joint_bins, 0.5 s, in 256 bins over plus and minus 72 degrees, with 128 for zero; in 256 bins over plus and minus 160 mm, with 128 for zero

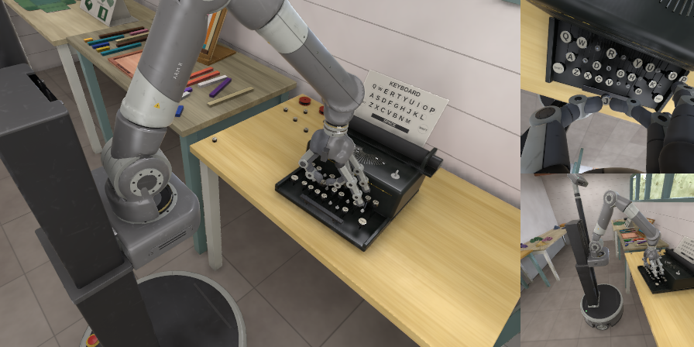R joints 8 21 -16 115 -8 52 29, 501 -192 115, 0 -3 -100, 34 -94 3, 10, tips 0 -20 157, 30 111 167, 0 13 160, -30 111 168. Torso joints 683. Base. Camera -136 -575 784, 52 53 -67, 74 -67 5

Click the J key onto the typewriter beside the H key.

133 145 123 110 135 131 140 10 128 128 128 128 128 128 128 128 128 128 128 128 128 128 128 128
